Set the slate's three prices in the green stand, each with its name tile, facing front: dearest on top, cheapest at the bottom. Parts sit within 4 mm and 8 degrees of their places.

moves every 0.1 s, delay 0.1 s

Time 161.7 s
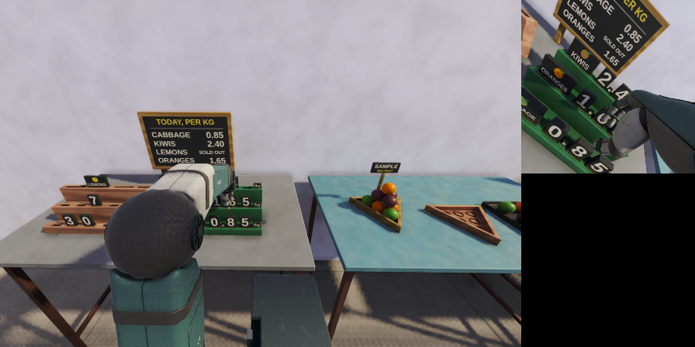C528 R466619410500599510501490599032t515523624i524570626m507570625e468541292 E410528

R500510499
hold
hold
hold
B502500500
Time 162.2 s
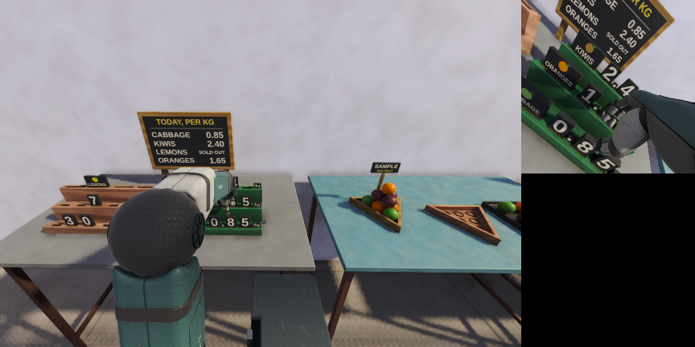C528 R465623409500599510501490599032t515523624i524570626m507570625e468541293 E410528

B507500500
B514500500
B521500499
B529500499
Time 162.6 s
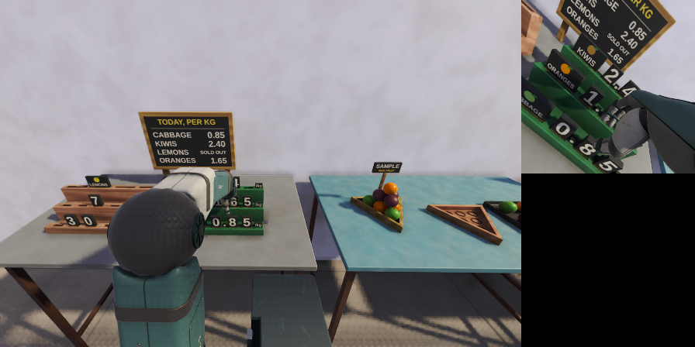C528 R465623409500599510501490599032t515523624i524570626m507570625e468541293 E410528

B535500499
B542500499
B547500498
B553500498
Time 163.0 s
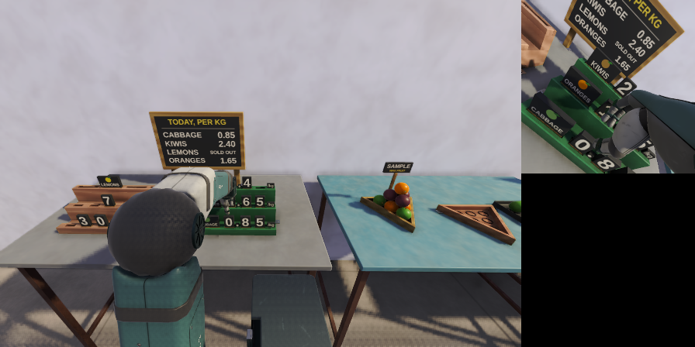C528 R465623409500599510501490599032t515523624i524570626m507570625e468541293 E410528

B558500498
B562500498
B565500498
B567500498
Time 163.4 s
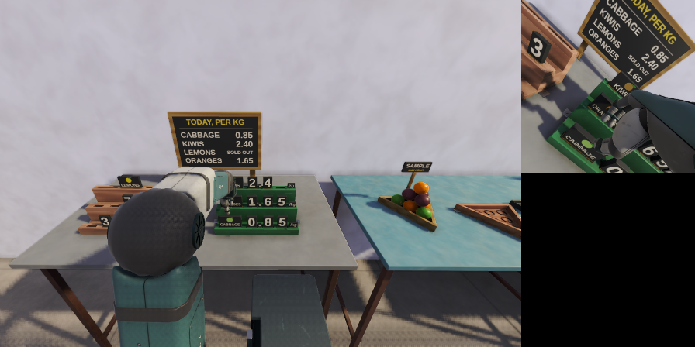C528 R465623409500599510501490599032t515523624i524570626m507570625e468541293 E410528

B569500498
B571500497
B572500497
B571500498
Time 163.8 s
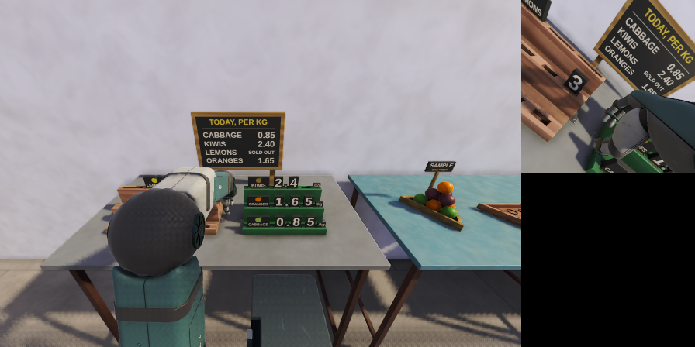C528 R465623409500599510501490599032t515523624i524570626m507570625e468541293 E410528

B570500498
B568500498
B565500498
B562500498
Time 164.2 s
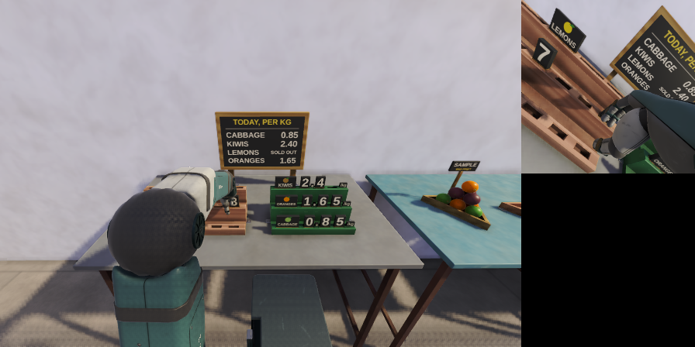C528 R465623409500599510501490599032t515523624i524570626m507570625e468541293 E410528

B558500498
B553500498
B548499498
B542499498
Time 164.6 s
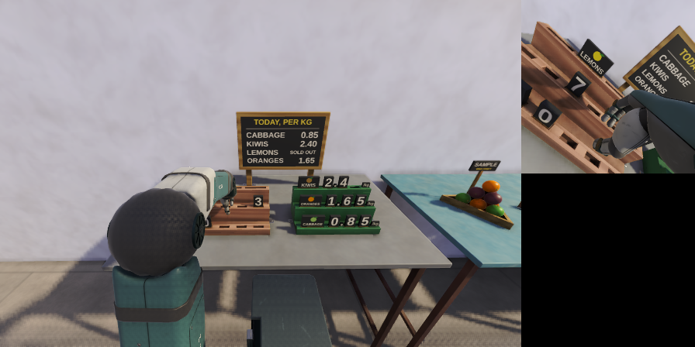C528 R466623409500599510501490599032t515523624i524570626m507570625e468541293 E410528

B535500500
B529500502
B522500500
B515500499
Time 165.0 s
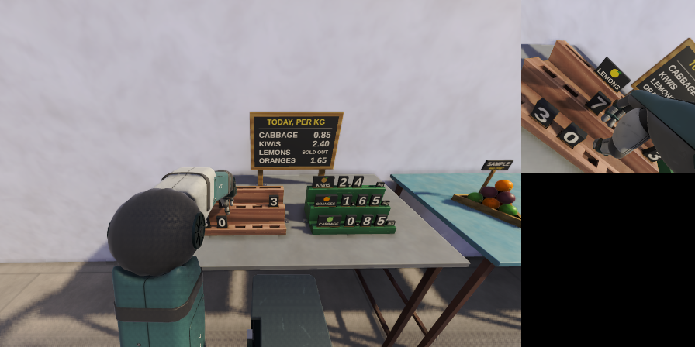C528 R466623409500599510501490599032t515523624i524570626m507570625e468541293 E410528

B507500500
hold
hold
R496513498500498499500t500506500i500494500m500495500
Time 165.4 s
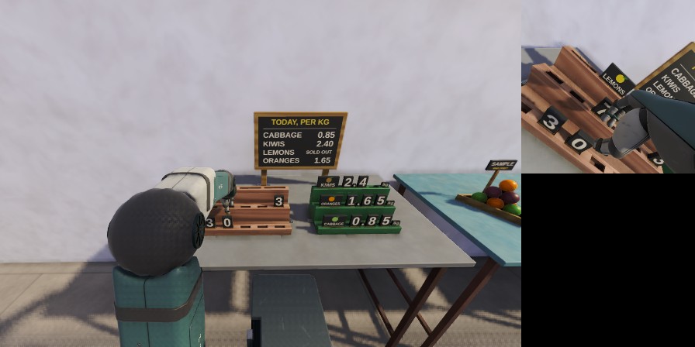C528 R466623409500599510501490599032t515523624i524570626m507570625e468541293 E410528

R492526496500497498500
R494528497500498499500t500506500i500494500m500495500
R496524499t500505500i500494500m500495500
R497517500t500504500i500494500m500495500
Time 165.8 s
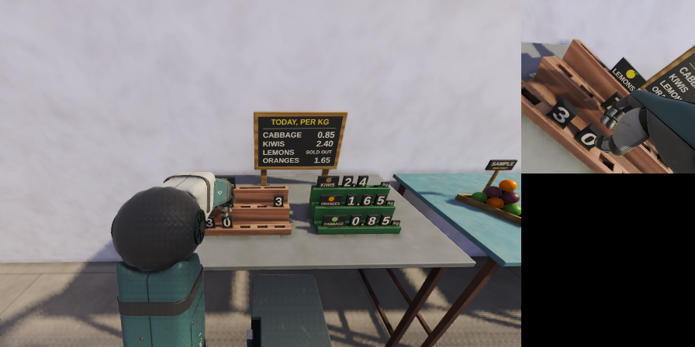C528 R464631408501599510498490599022t515529624i524565626m507566625e468542296 E410528

R499510500t500504500i500494500m500495500
R500505500t500504500i500494500m500495500
Rt500505500i500494500m500495500
Rt500501500i500498500m500495500
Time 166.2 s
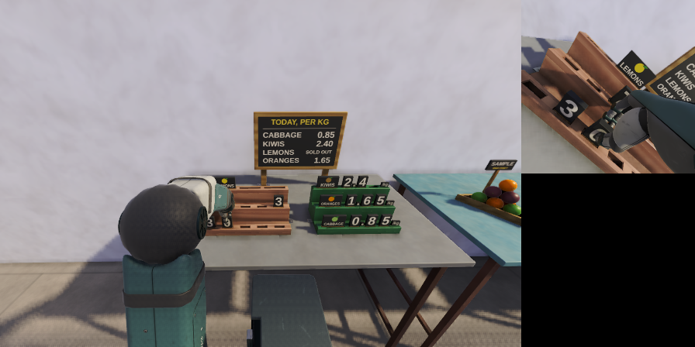C528 R463636408501599510498490599011t515533625i524558626m507560625e468543298 E410528

Rt500501500i499497499m500499500
Rt501508498i499495498m499497498
Rt501515495i498492497m499495497
Rt502519494i498491497m499493497
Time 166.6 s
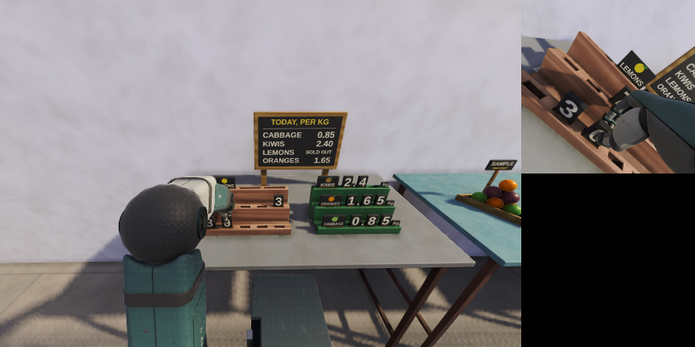C528 R463636408501599510498490599009t515533625i524556626m507557626e468543298 E410528

Rt502517494
hold
hold
Ri498490496m500493496
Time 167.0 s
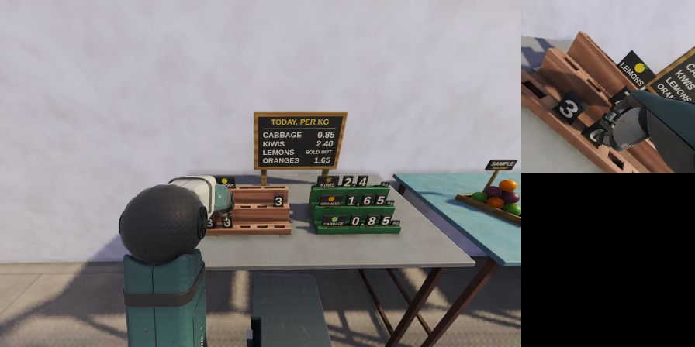C528 R463636408501599510498490599007t515535624i524556626m506557625e468543298 E410528

hold
hold
R499500500
hold
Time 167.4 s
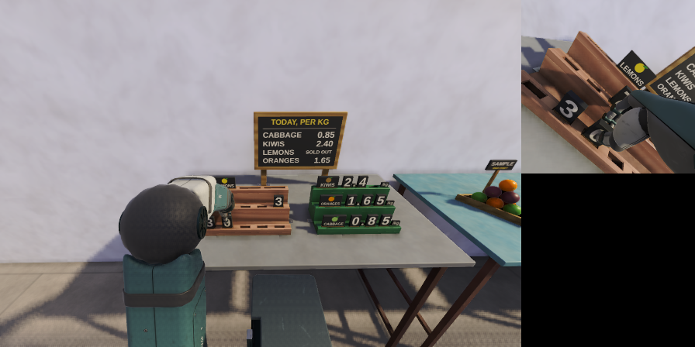C528 R463636408501599510498490599007t515535624i524556626m507557625e468543298 E410528

hold
hold
R500490500
R500479500
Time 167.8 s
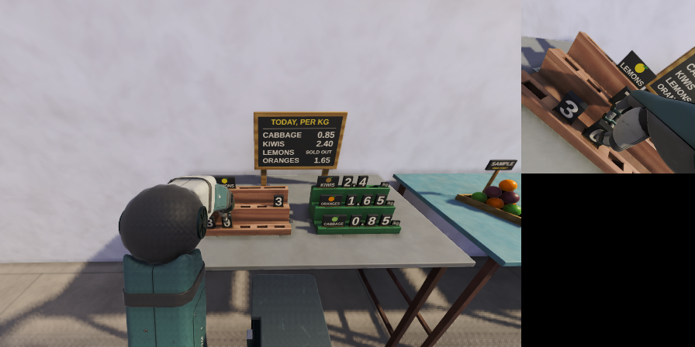C528 R463636408501599510498490599007t515535624i524556626m507557625e467543298 E410528

R500470500501500500500
R500463502
R500457505
R500452508499500500500
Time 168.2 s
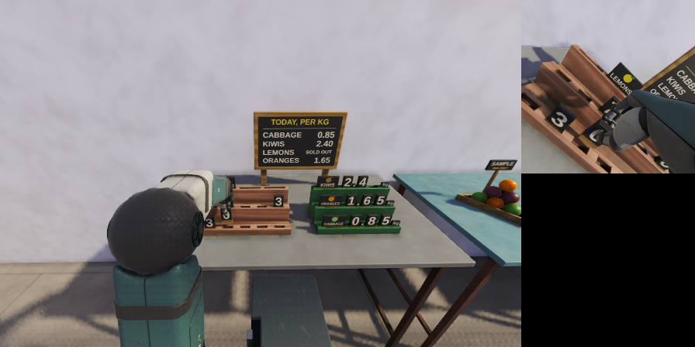C528 R463624409501599511498489599007t515535624i524555626m507557625e468541293 E410528

R500452513
R500453519499500500500
R500457526499500500500
R500462533499500500500
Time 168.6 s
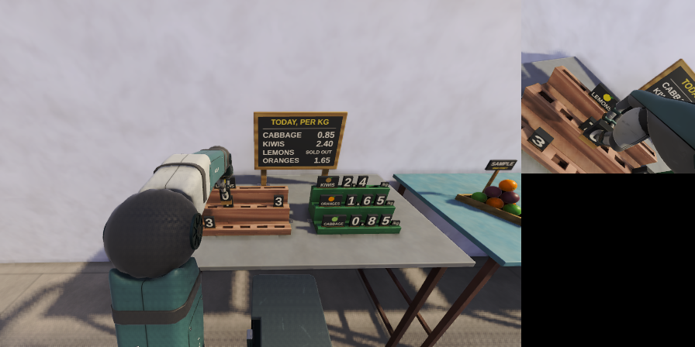C528 R463603414501600510498490600007t515535624i524555626m507557625e468541293 E410528

R500470539499500500500
R500477543
R500484544500500500500i498491497m499494498
R500490540
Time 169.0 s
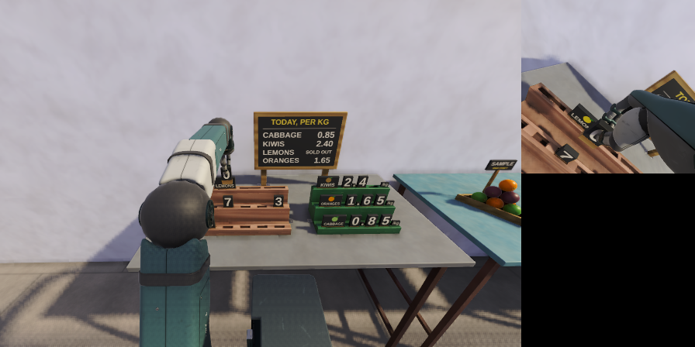C528 R463590431501600507498493600007t515535624i524555626m507557625e467548310 E410528

R500495531
R500498522
R499498511500500500500
R499499504
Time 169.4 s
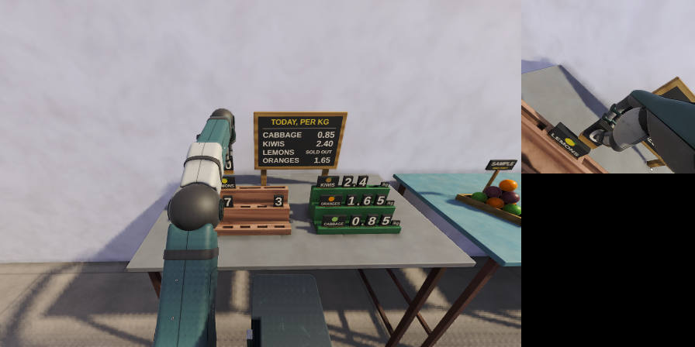C528 R463587444501600507498493600007t515535624i524556626m506557625e467560326 E410528

R500499500501500500500
hold
hold
hold
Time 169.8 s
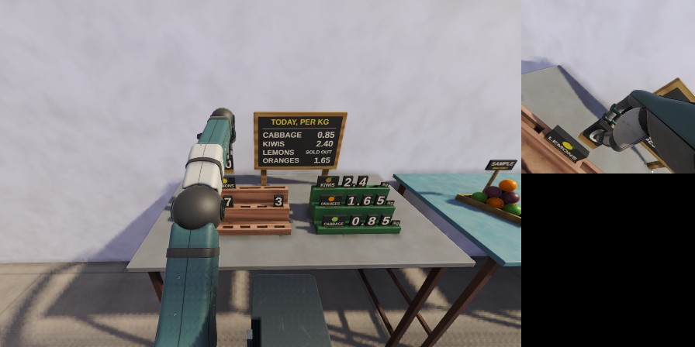C528 R463587445501600507498493600007t515535624i524556626m506557625e467561328 E410528

B497500500
R500500500 B491500500
B484500500
B476500500
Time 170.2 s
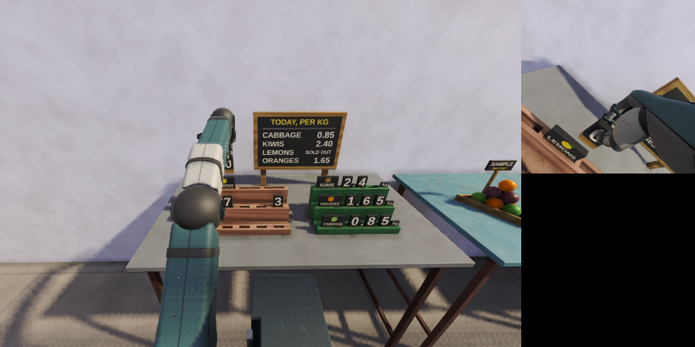C528 R463587445501600507498493600007t515535624i524556626m506557625e468561328 E410528

B470500501
B464500501
B458500501
B452500501
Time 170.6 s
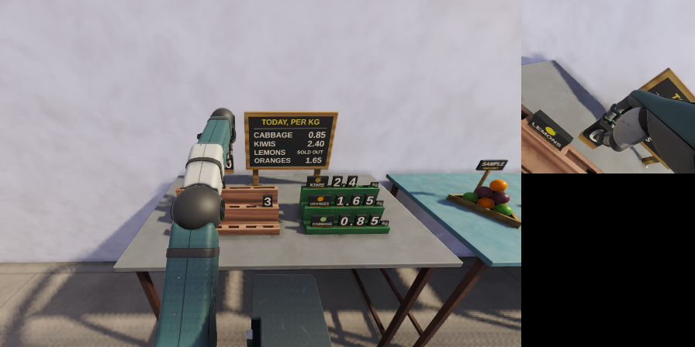C528 R463587445501600507498493600007t515535624i524556626m506557625e467561328 E410528

B447500502
B443500502
B439500502
B436500501
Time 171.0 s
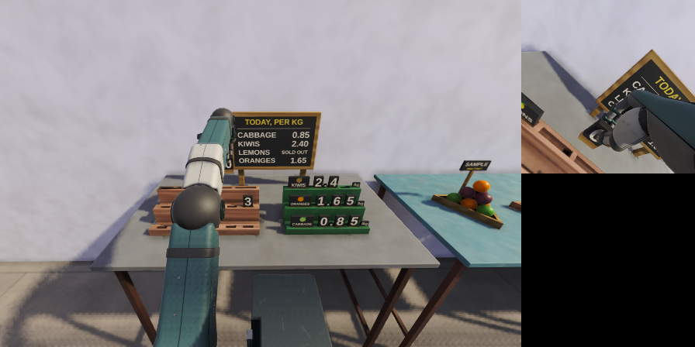C528 R463587445501600507498493600007t515535624i524556626m506557625e467561328 E410528

B433500502
B431500502
B429500502
B428500501
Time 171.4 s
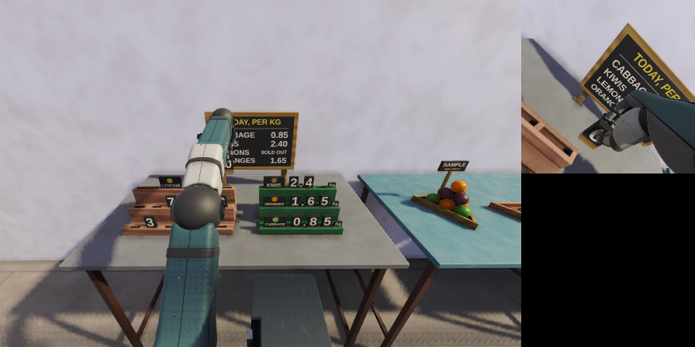C528 R463587445501600507498493600007t515535624i524556626m506557625e467561328 E410528

B428500502
B428500502
B430500502
B432500502
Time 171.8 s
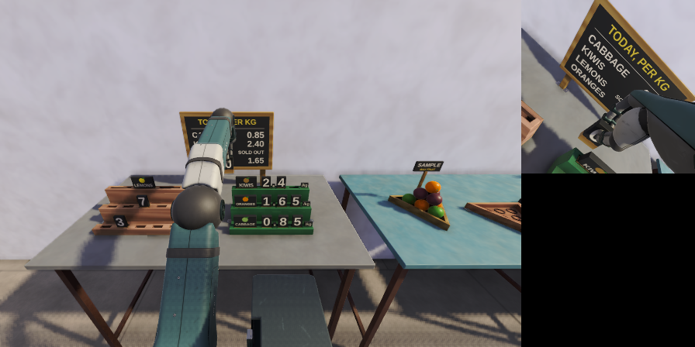C528 R463587445501600507498493600007t515535624i524556626m506557625e467561328 E410528

B434500502
B437500501
B440500501
B445500501
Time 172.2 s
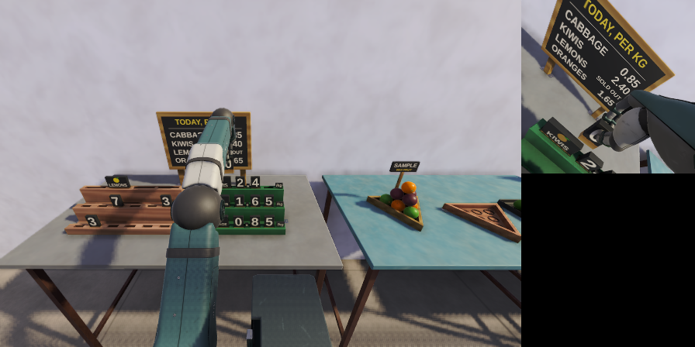C528 R463587445501600507498493600007t515535624i524556626m506557625e467561328 E410528

B450500502
B455500501
B460500501
B467500501
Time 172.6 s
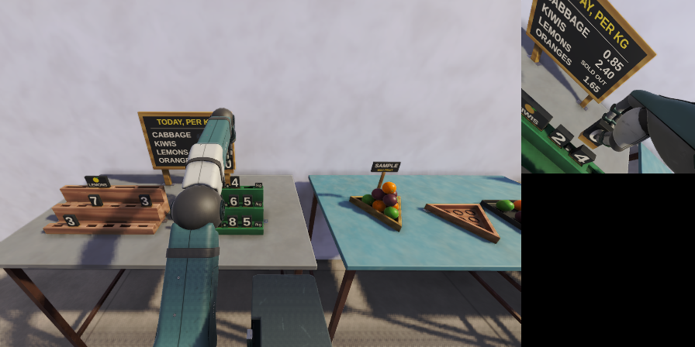C528 R463587445501600507498493600007t515535624i524556626m506557625e467561328 E410528

B473500501
B479500500
B486500500
B494500500
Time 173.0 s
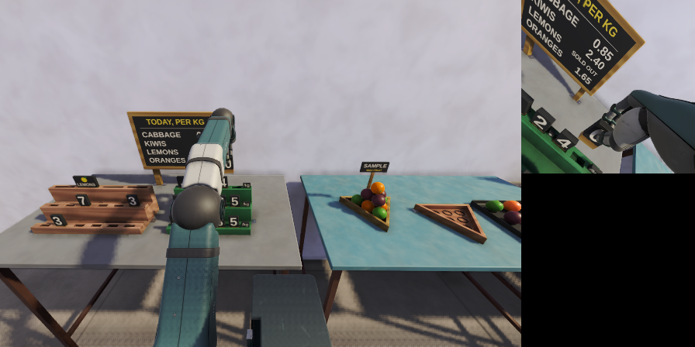C528 R463587445501600507498493600007t515535624i524556626m506557625e467561328 E410528

hold
hold
hold
R501501500t501516494
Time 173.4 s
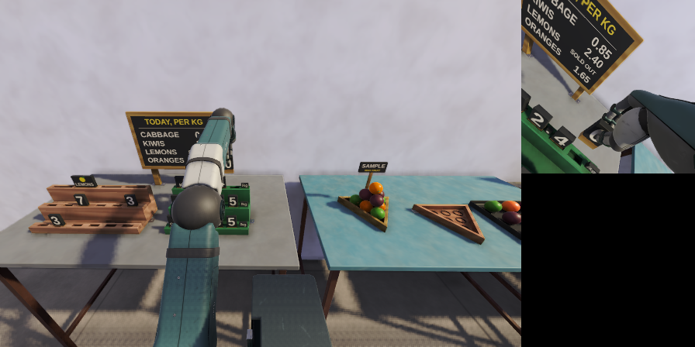C528 R463587445501600507498493600007t515535624i524556626m506557625e467561328 E410528

R506509498500501500500
R512519496500503501500
R513527495500503501500
R509531496501502501500
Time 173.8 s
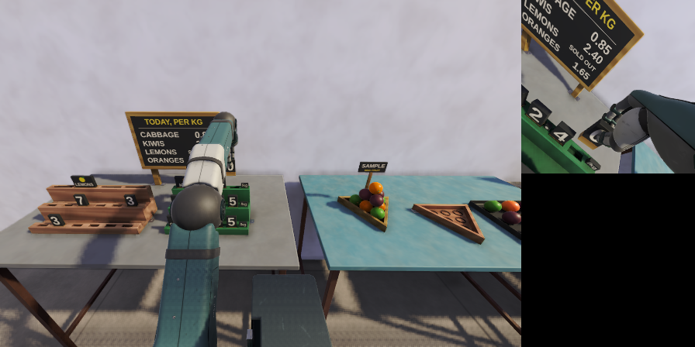C528 R465591445500600507500493600007t514535624i524556626m506557626e468559325 E410528

R505528498
R502521499500501500500
R501515500
R500511500
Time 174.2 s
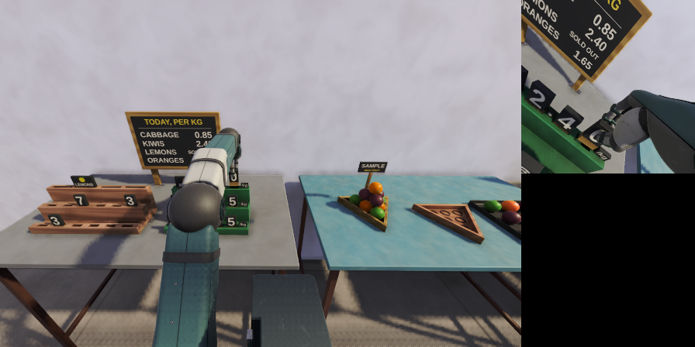C528 R468603444500600508503492600007t514535624i524555626m506557626e469557322 E410528

R499509500
R499509500
R500510500
R500508499
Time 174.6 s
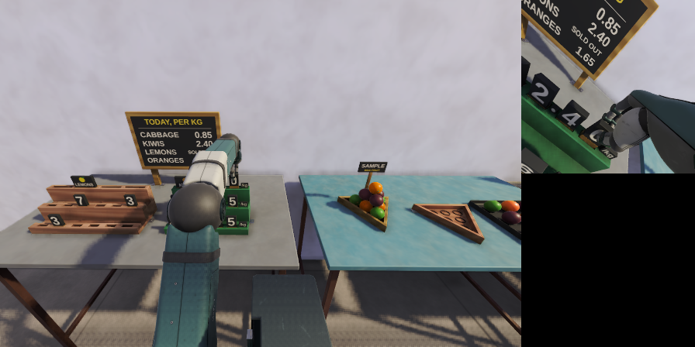C528 R467607444500600508503492600007t514535624i524556626m506557625e469557322 E410528

R500505499
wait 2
R500500500t502512496i499493497m500495497
R500499500t500504499i500498499m500498499
Rt500499500i500501500m500501500
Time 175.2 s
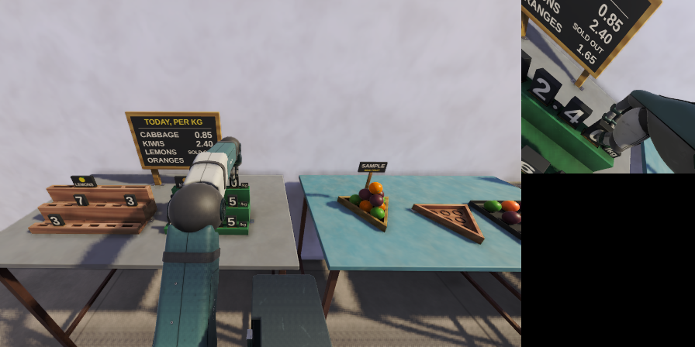C528 R468610444500600508503492600007t515534624i524556626m506557625e469557322 E410528

R500498500t500497500i500503500m500503500
R500495500t500496500i500505500m500505500
R500492500t500484500i500518500m500517500
R500485499t500477500i500521500m500519500
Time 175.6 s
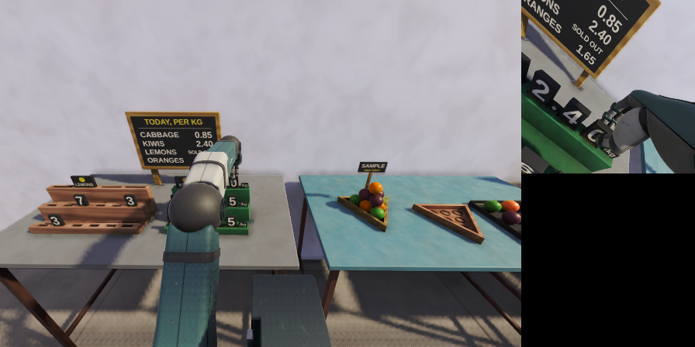C528 R468608444500600508503492600015t514530624i524560626m506561625e469557322 E410528

R499478498t501482500i499517500m500518500
R499474493t501491500i499511499m500511500
R499474486501499499500
R500478474
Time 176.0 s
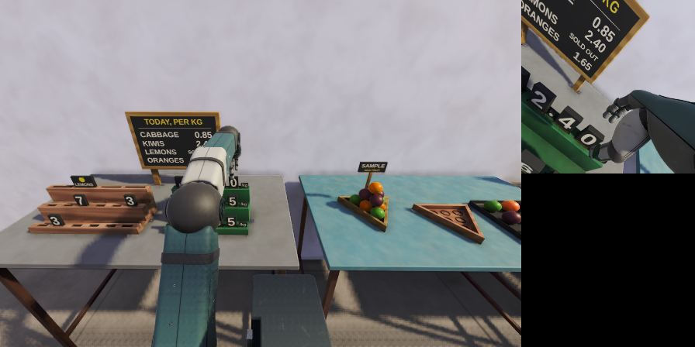C528 R468599442500600508502492600055t515511625i524581626m507582625e469556321 E410528

R500482464
R500487459501500500500
R499492459501499499500
R499496461
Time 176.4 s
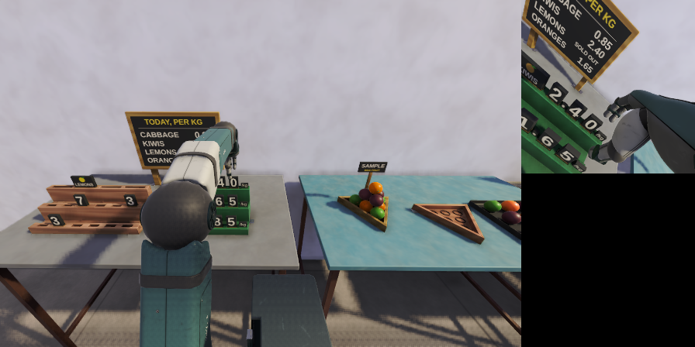C528 R468592426501599510501490599057t515511625i524583625m507583625e469546306 E410528

R500498466
R500499474
R500499482500500500500
R500500491
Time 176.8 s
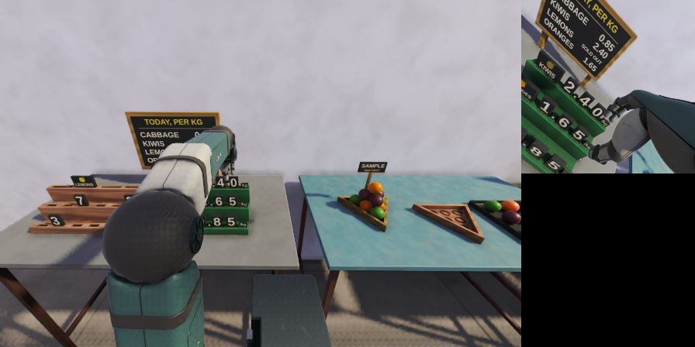C528 R467591413501599511501489599057t515511625i524583625m507583625e468541291 E410528

R500500497
hold
hold
hold
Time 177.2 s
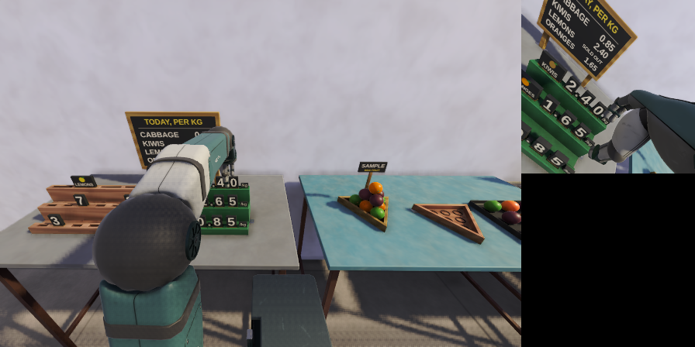C528 R467591411501599511501489599057t515511625i524583625m507583625e468540288 E410528

hold
hold
hold
hold
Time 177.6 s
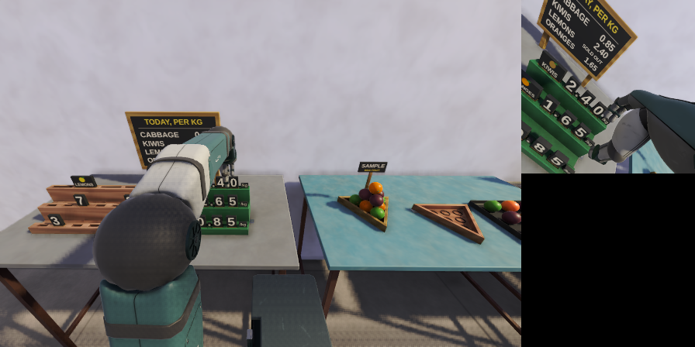C528 R467591411501599511501489599057t515511625i524583625m507583625e468540288 E410528

hold
hold
hold
hold
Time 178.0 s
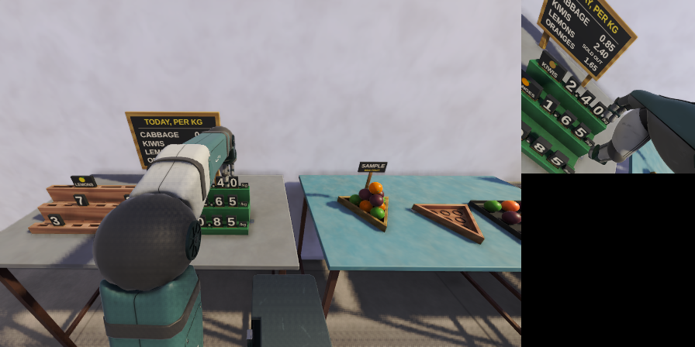C528 R467591411501599511501489599057t515511625i524583625m507583625e468540288 E410528

done
